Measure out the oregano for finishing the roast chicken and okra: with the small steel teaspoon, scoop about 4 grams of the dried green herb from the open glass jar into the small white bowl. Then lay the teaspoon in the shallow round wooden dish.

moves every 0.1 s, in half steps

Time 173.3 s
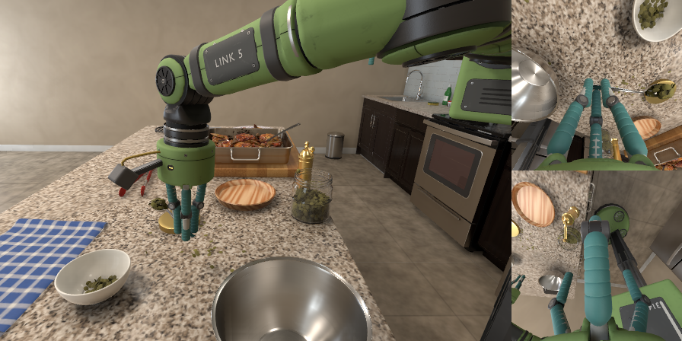C521 R568502461500600500569500572102e624463499 L474565346492600498405493529015e536489314

L424560452495458502500e446500569
L428564458491460501500e444512586
L433564462487464501500e442528596
L441554465477472500500e447538606
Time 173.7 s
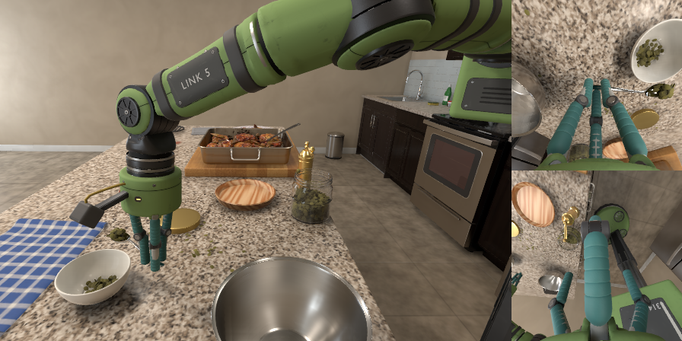C521 R568502461500600500569500572102e624463499 L461575338493600493400494506015e527491326

L448542468466482500500e452542615
L457522473452498497500e460546622
L465502478442512495500e469548615
L470486482432524493500e483546607
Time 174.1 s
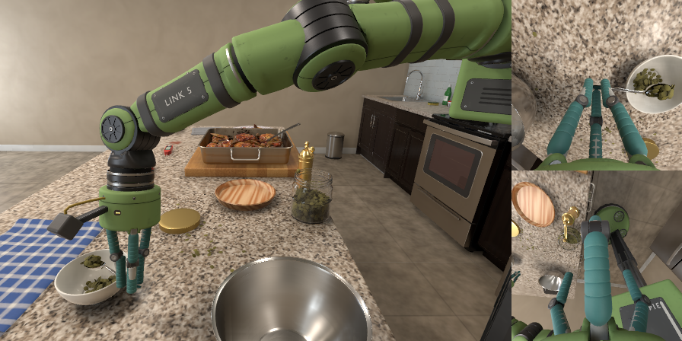C521 R567502461500600500569500572102e624463499 L454580333495596473400495502015e521497344

L476478484425534495500e488540588
L477474487420542495500e495532569
L476472491419548499500e497522546
L472472494422552503500e499518525
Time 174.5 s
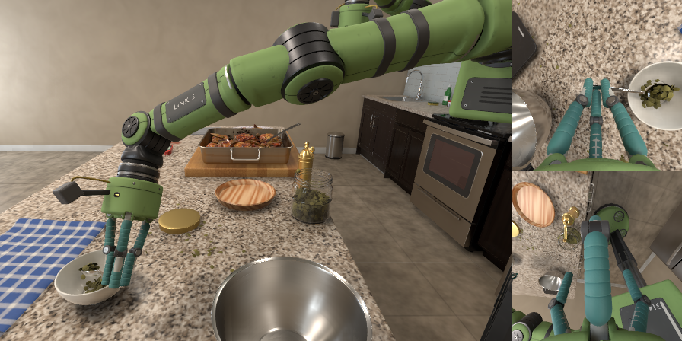C521 R567502461500600500569500572102e624463499 L450576331489578439402503522015e519503355

L472472496423556505500e501516509
L470472499427560507500e503514493
L471474502429562507500e506514483
L470474506432564511500e509518471
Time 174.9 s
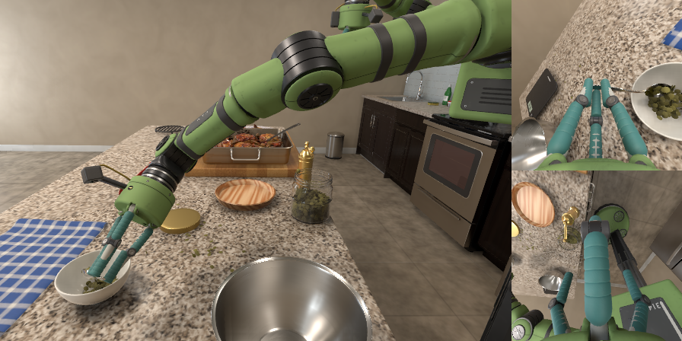C521 R568502461500600500569500572102e624463499 L446572330465549420413514547015e520505356

L472476506436566512500e510520463
L472478511440568511500e512520457
L474480512444566511500e515518454
L478484513452560509500e513518460
